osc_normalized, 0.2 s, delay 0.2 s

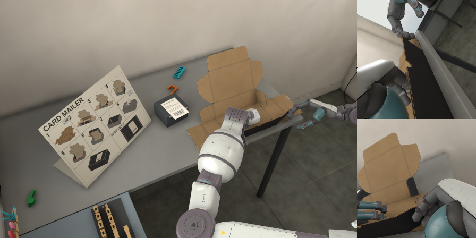R 704 -101 51, 8 85 -52, 100 -9 0, 51, tips 21 22 153, 30 94 155, 6 94 154. L 805 116 24, 51 -1 -86, -9 99 -6, 67, tips 19 -14 152, 30 -101 154, 5 -101 154. Base. Camera 90 745 1081, 61 -27 -75, -41 -91 0

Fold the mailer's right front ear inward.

[0.093, 0.144, -0.004, 0.004, 0.002, 0.119, 0.14, 0.000, 0.000, 0.000, 0.000, -0.013, -0.001, 0.000, 0.000, 0.000, 0.000, 0.000, 0.000, 0.000, 0.000, 0.000, -0.10, 0.007, 0.000, 0.000, 0.000, 0.000, 0.000, 0.000, 0.000, 0.000, 0.000, 0.000, 0.000]
